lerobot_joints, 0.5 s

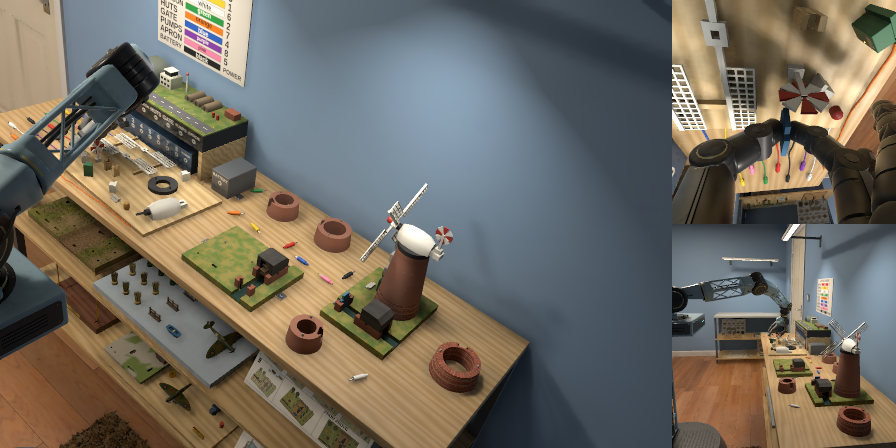R joints -17 76 47 56 -31 53 -130, 735 623 75, -12 34 -93, -99 -1 12, 0, tips 0 -11 175, 30 99 175, 0 11 177, -30 96 176. Torso joints 578. Base. Camera -250 -865 1106, 70 41 -58, 60 -78 18
{"j1.pos": -17.3, "j2.pos": 76.1, "j3.pos": 47.0, "j4.pos": 56.4, "j5.pos": -31.3, "j6.pos": 53.2, "j7.pos": -130.0, "grip.pos": 0, "thumb_x.pos": 0.0, "thumb_y.pos": -11.3, "thumb_z.pos": 175.0, "index_x.pos": 30.3, "index_y.pos": 98.6, "index_z.pos": 175.3, "middle_x.pos": 0.0, "middle_y.pos": 10.8, "middle_z.pos": 177.1, "ring_x.pos": -30.3, "ring_y.pos": 96.0, "ring_z.pos": 175.5, "t1.pos": 578.2, "forward.pos": 0.0, "left.pos": 0.0, "turn_left.pos": 0.0}

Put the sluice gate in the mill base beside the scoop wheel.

{"j1.pos": -17.9, "j2.pos": 75.4, "j3.pos": 47.3, "j4.pos": 55.2, "j5.pos": -30.8, "j6.pos": 55.1, "j7.pos": -129.8, "grip.pos": 0, "thumb_x.pos": 0.0, "thumb_y.pos": 14.3, "thumb_z.pos": 160.0, "index_x.pos": 30.3, "index_y.pos": 98.3, "index_z.pos": 175.4, "middle_x.pos": 0.0, "middle_y.pos": -28.5, "middle_z.pos": 151.9, "ring_x.pos": -30.3, "ring_y.pos": 95.0, "ring_z.pos": 176.0, "t1.pos": 578.1, "forward.pos": 0.0, "left.pos": 0.0, "turn_left.pos": 0.0}
